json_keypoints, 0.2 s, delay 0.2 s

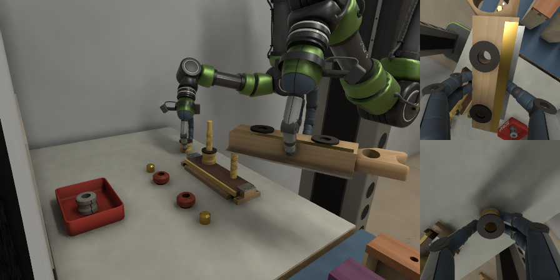R 392 -293 882, 0 0 -100, -67 -74 0, 33, tips 0 -26 145, 12 25 147, -12 24 147. L 485 177 1051, -13 -5 -99, 92 36 -14, 51, tips 0 33 145, 12 -35 146, -12 -35 146. Base. Camera 884 429 1203, -60 -73 -34, -78 63 2
{"right": {"points": [391.6, -293.0, 1002.4, 409.5, -273.5, 882.4, 374.0, -312.9, 882.4], "thumb": [0.0, -25.7, 145.3], "index": [11.5, 25.0, 146.9], "middle": [-11.5, 24.1, 146.7]}, "left": {"points": [500.9, 183.4, 1169.6, 517.6, 190.2, 1045.8, 452.5, 164.7, 1055.8], "thumb": [0.0, 32.5, 144.6], "index": [11.5, -35.2, 146.1], "middle": [-11.5, -35.2, 146.2]}, "base": [0.0, 0.0, 0.000]}

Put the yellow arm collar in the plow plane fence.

{"right": {"points": [392.0, -293.5, 1027.7, 404.4, -280.2, 907.7, 380.1, -307.2, 907.7], "thumb": [0.0, -16.9, 143.0], "index": [11.5, 16.5, 144.6], "middle": [-11.5, 17.4, 145.2]}, "left": {"points": [501.1, 183.3, 1170.6, 511.1, 187.5, 1047.9, 459.5, 167.2, 1055.8], "thumb": [0.0, -6.6, 128.6], "index": [11.5, -0.4, 133.3], "middle": [-11.5, -0.5, 134.4]}, "base": [-0.1, 0.1, 0.000]}
